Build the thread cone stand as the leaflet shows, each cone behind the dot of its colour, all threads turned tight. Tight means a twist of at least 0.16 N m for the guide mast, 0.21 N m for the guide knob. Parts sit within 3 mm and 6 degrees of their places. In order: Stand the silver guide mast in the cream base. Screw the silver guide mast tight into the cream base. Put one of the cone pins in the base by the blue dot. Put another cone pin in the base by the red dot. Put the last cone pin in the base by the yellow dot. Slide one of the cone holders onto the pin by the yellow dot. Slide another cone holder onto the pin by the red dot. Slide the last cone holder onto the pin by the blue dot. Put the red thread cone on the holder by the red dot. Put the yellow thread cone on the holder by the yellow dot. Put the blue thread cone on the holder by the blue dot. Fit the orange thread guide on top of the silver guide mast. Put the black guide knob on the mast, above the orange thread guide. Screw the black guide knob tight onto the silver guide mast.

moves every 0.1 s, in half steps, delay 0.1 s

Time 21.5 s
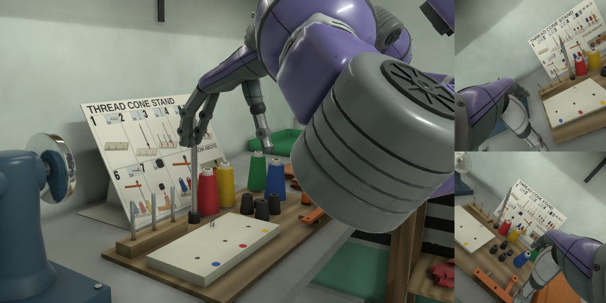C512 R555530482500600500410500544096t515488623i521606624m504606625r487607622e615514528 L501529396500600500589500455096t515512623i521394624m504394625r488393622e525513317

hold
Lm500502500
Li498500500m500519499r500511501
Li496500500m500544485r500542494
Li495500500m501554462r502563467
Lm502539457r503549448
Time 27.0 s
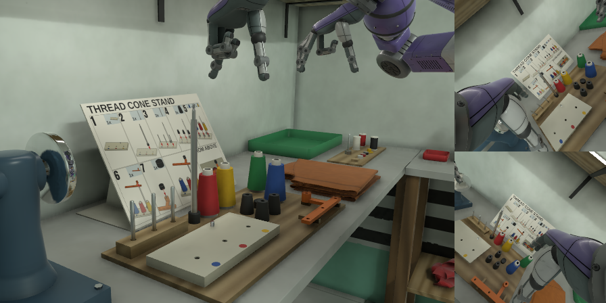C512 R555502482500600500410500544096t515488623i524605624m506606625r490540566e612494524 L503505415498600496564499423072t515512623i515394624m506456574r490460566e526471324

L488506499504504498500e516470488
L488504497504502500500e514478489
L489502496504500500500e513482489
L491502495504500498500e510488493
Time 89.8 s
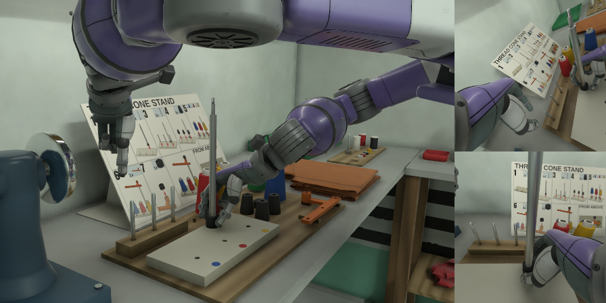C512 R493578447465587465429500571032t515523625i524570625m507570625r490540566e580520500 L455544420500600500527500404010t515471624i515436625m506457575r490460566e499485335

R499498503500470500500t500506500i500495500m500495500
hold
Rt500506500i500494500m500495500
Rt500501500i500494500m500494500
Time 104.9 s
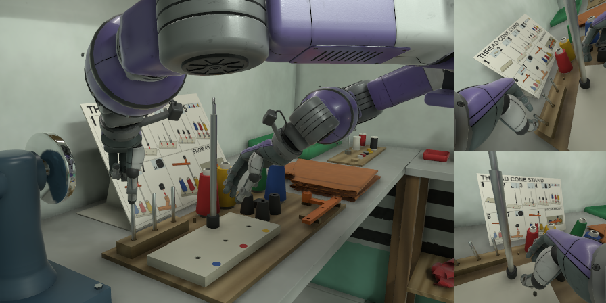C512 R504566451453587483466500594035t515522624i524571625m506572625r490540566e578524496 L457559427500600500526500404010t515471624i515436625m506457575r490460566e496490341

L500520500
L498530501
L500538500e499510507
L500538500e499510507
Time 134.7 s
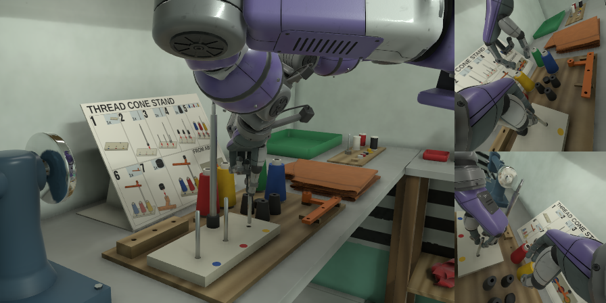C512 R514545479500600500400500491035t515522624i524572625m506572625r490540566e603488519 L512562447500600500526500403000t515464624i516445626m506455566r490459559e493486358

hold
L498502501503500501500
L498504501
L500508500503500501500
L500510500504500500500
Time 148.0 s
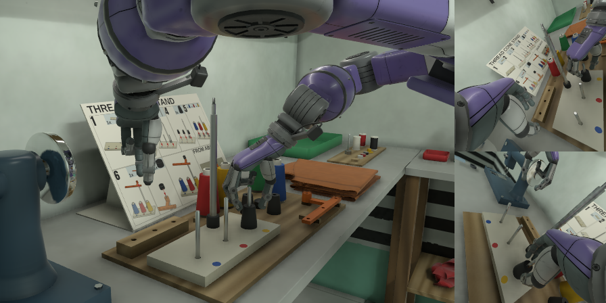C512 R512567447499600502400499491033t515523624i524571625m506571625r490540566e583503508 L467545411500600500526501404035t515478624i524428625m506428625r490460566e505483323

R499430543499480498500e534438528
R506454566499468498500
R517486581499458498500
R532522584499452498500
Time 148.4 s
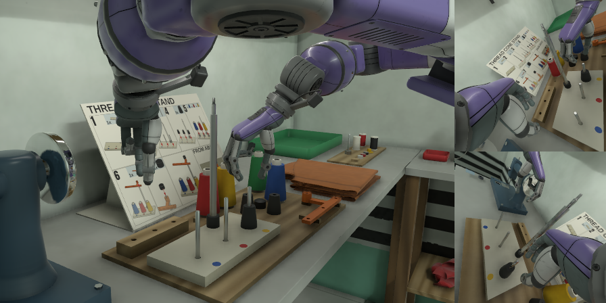C512 R513555457499600501403499474033t515523624i524571625m506571625r490540566e593493515 L467545411500600501526501404035t515478624i524428625m506428625r490460566e505483323

R547548582497448499500
R556566575499448498500
R557568568499452498500
R547558555499460498500
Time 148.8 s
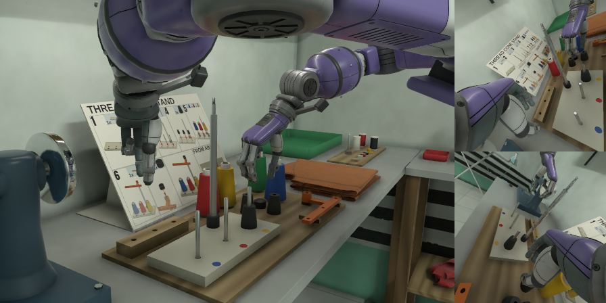C512 R522565473499600500418500443033t515523624i524571625m506571625r490540566e607497519 L467545411500600501526501404035t515478624i524428625m506428625r490460566e505483322

R532538538499472498500
R519522520500482500500
R508508507
R501502502502498499500
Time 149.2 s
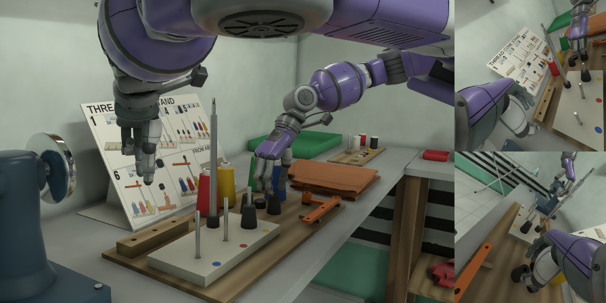C512 R528572480499600499429499429033t515523624i524571625m506571625r490540566e610501520 L467545411500600501526501404035t515478624i524428625m506428625r490460566e505483322

hold
hold
hold
hold
hold
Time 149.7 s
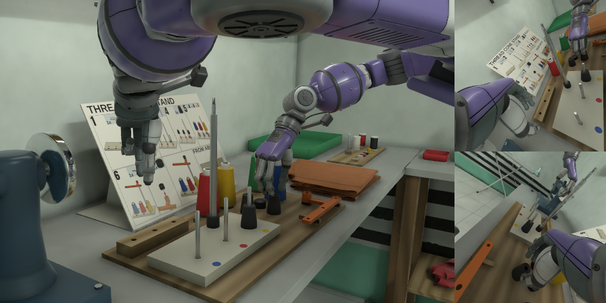C512 R528572480500600500430500429033t515523624i524571625m506571625r490540566e610500520 L467545411500600500526501404035t515478624i524428625m506428625r490460566e505483323

R499504498
R500508500
R500516500
R500522500
R500520500
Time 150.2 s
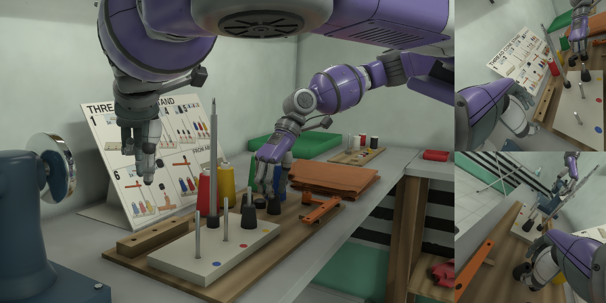C512 R528575480500600500430500429033t515523624i524571625m506571625r490540566e610502519 L467545411500600500526501404035t515478624i524428625m506428625r490460566e505483323

R500514500
Re496496500
hold
hold
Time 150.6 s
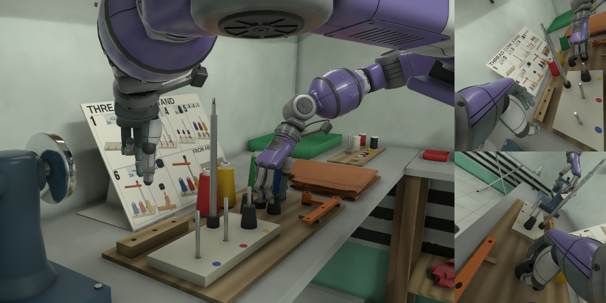C512 R528577480500600500430500429033t515523624i524571625m506571625r490540566e609502519 L467545411500600500526500404035t515478624i524428625m506428625r490460566e505483323

R500500500t500503500i499498500m500497500
Rt500505500i499496500m500495500
Rt500505500i500496500m500495500
Rt500505500i500496500m500495500
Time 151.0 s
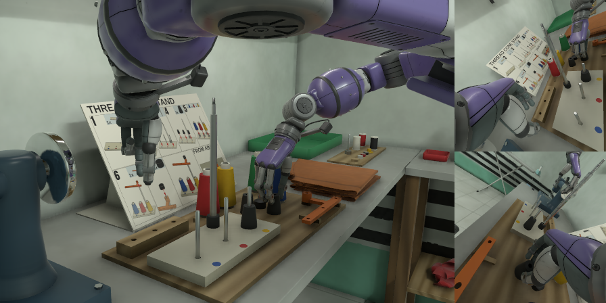C512 R528577480500600500430500429024t515527624i524567625m506566625r490540566e609502519 L467545411500600500526501404035t515478624i524428625m506428625r490460566e505483322

Rt500504500i500496500m500495500
Rt499499500i500496500m500499500
Ri500496500
Rt500503499i500501500m500498499
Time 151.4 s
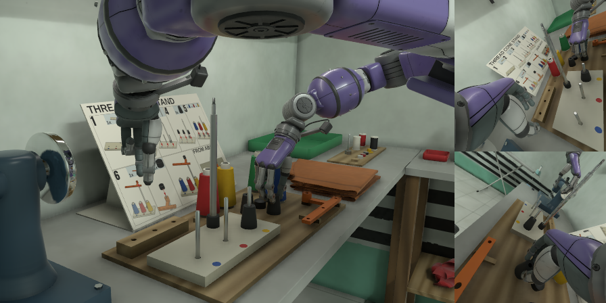C512 R528577480500600500430500429022t515527625i524563625m506565626r490540566e609502519 L467545411500600500526501404035t515478624i524428625m506428625r490460566e505483322

Rt501509498i500500499m500496499r500500499
Rt501509498i500499499r500500497
Rt501506499
R500496500r500500497
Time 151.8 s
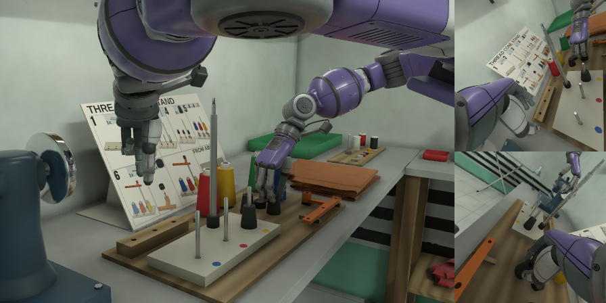C512 R528577480500600500430500429020t515529624i524564625m506564626r490540564e609502519 L467545411500600500526501404035t515478624i524428625m506428625r490460566e505483322

R498490496r500500497
R495474480i499498500
R492460461500502500500
R487448437500506500500r500501499
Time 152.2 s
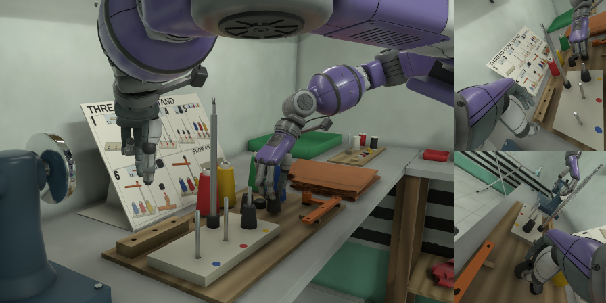C512 R527572476500600500429500429020t516529624i524564625m506564626r490540561e608500519 L467545411500600500526501404035t515478624i524428625m506428625r490460566e505483323

R482440418500508500500
R478436409500508500500e453458490
R478432404500508500500m500496498r500501499e443454483
R480432405500508500500t500507498i500497499m500495498e440458478
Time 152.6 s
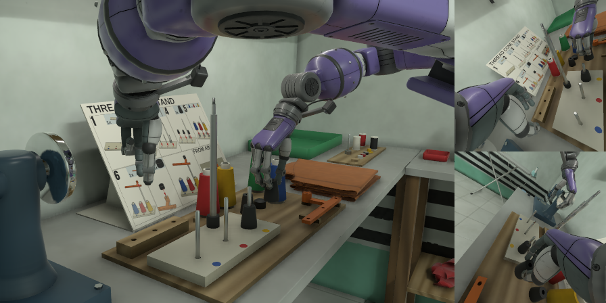C512 R523559459500600500425500433020t516529624i523564625m506564626r490541560e599492517 L467545411500600500526500404035t515478624i524428625m506428625r490460566e505483323

R479436406498508501500r500501499e441464475
R470442410498508501500t500508498r500500499e431468464
R457454416499508498500r500500498e426474458
R435472427500508500500e419486448
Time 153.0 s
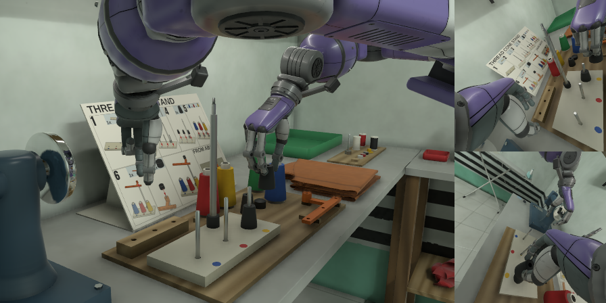C512 R517548441500600500422500437019t516529624i524564625m506564625r490542558e585485510 L467544411500600501526501404035t515478624i524428625m506428625r490460566e505483323

R419492439498508501500e422498445
R420504454498508501500
R433508468
R457512481501504502500
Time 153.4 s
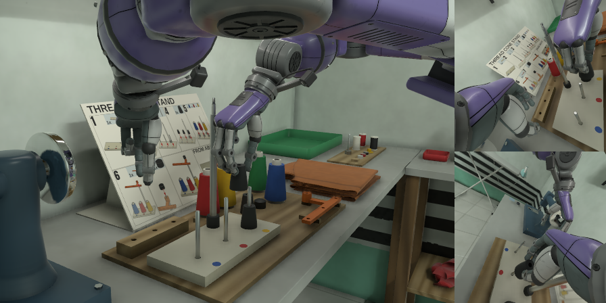C512 R502547430501600499419500441019t516529624i524564625m506564625r490542557e571486499 L467545411500600500526500404035t515478624i524428625m506428625r490460566e505483323

R481510494
R496506500
hold
hold
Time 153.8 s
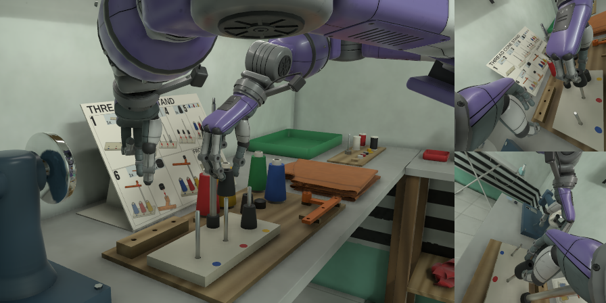C512 R500549429500600500419500442019t516529624i524564625m506564625r490542557e569487498 L467545411500600500526501404035t515478624i524428625m506428625r490460566e505483323

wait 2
R500502500
R500506500
R499512503
R501516502
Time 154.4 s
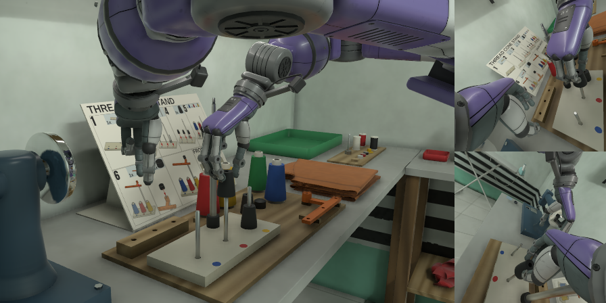C512 R500550429500600500419500442019t516529624i524564625m506564625r490542557e569487498 L467545411500600500526501404035t515478624i524428625m506428625r490460566e505483322

R501524502498500501500
R500534500
R498546501
R500560500
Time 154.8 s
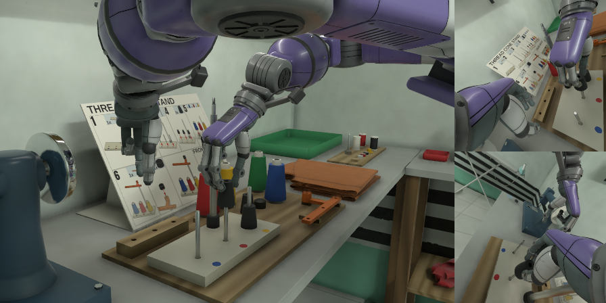C512 R500556429499600499419499442019t516529624i524564625m506564625r490542557e569492498 L467545411500600500526501404035t515478624i524428625m506428625r490460566e505483322

R500566500e494532492
R502564499
R500552500
R500538500
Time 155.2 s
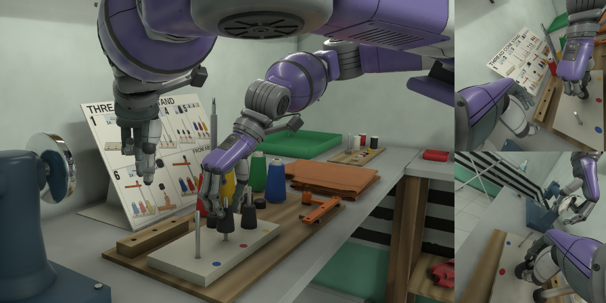C512 R500569429499600499419499442019t516529624i524564625m506564625r490542557e568499497 L467545411500600500526501404035t515478624i524428625m506428625r490460566e505483322

R500524500
R500512500
hold
hold
